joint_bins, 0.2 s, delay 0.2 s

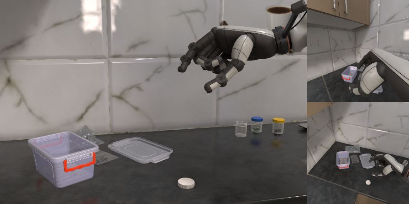R joints -14 -26 144 79 54 -86, 387 326 300, -8 74 -66, 80 44 40, 45, tips 22 19 177, 21 110 178, 9 62 105, -14 57 94, -30 55 85. Torso joints 502. Camera -310 578 395, 96 -20 -22, -21 -98 0

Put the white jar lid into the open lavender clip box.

120 134 126 122 120 94 71 128 130 128 128 129 129 128 127 129 128 128 129 128 129 128 128
